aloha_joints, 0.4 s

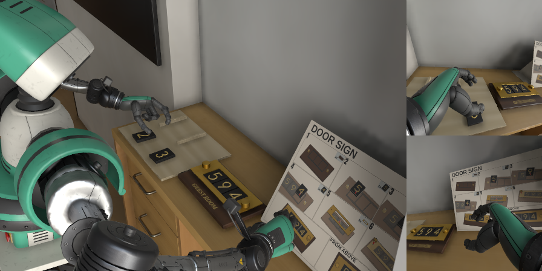R joints 38 109 -66 125 51 17 87, 427 -298 942, 26 76 -59, 97 -20 16, 55, tips 15 11 124, 24 82 125, 7 82 125, -10 40 66, -22 39 59. L joints 92 104 -110 126 146 -11 -18, 427 261 933, 18 -75 -63, -98 -10 -16, 56, tips 15 -11 124, 24 -82 126, 6 -82 125, -10 -41 65, -21 -39 60. Torso joints 242. Base. Camera -96 -971 1701, 41 75 -52, 86 -50 -4
[1.600, 1.807, -1.920, 2.206, 2.541, -0.187, -0.317, 0.58, 0.015, -0.011, 0.124, 0.024, -0.082, 0.126, 0.006, -0.082, 0.125, -0.010, -0.041, 0.065, -0.021, -0.039, 0.060, 0.671, 1.899, -1.150, 2.181, 0.891, 0.292, 1.520, 0.58, 0.015, 0.011, 0.124, 0.024, 0.082, 0.125, 0.007, 0.082, 0.125, -0.010, 0.040, 0.066, -0.022, 0.039, 0.059, 0.242, 0.000, 0.000, 0.000]

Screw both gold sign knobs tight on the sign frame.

[1.641, 1.850, -1.991, 2.254, 2.535, -0.094, -0.290, 0.58, 0.015, -0.011, 0.124, 0.024, -0.082, 0.126, 0.007, -0.082, 0.125, -0.010, -0.041, 0.065, -0.021, -0.039, 0.060, 0.670, 1.896, -1.153, 2.177, 0.891, 0.293, 1.518, 0.58, 0.015, 0.012, 0.124, 0.024, 0.082, 0.125, 0.007, 0.082, 0.125, -0.010, 0.040, 0.066, -0.021, 0.039, 0.059, 0.242, 0.000, 0.000, 0.000]
